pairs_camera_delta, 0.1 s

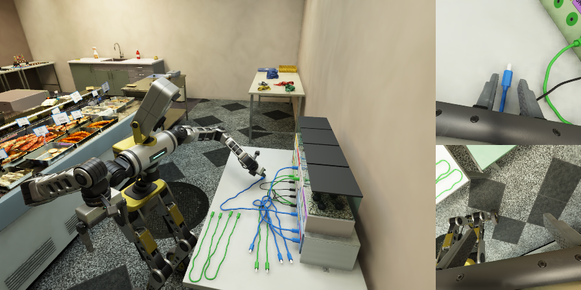R -317 255 725, 2 89 45, -52 39 -76, 110. L 270 182 1552, 51 46 73, 67 32 -67, 32. Base. Camera 911, -2 -89 -45

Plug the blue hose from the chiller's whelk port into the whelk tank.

R: position x=+0 y=+0 z=+0 | L: position x=+9 y=+18 z=+18 rotation rx=+0.0 ry=+0.1 rz=+0.1 | base forward=+0 left=+0 turn_left=+0.0
